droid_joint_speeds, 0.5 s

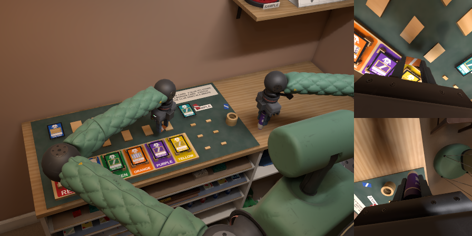R joints 113 84 -112 138 -88 88 -24, 496 -400 122, 0 0 -100, -98 22 0, 29. L joints 88 26 -92 103 -93 87 -86, 731 -36 69, 1 0 -100, 29 -96 0, 37. Torso joints 572. Base. Camera -132 600 1163, 55 -46 -69, -58 -81 7

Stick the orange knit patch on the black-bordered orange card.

[0.05, 0.00, -0.04, 0.00, 0.01, 0.00, -0.01, 0.81, 0.04, 0.44, -0.04, 0.36, 0.01, -0.04, -0.77, 0.68, -0.007, 0.000, 0.000, 0.000]
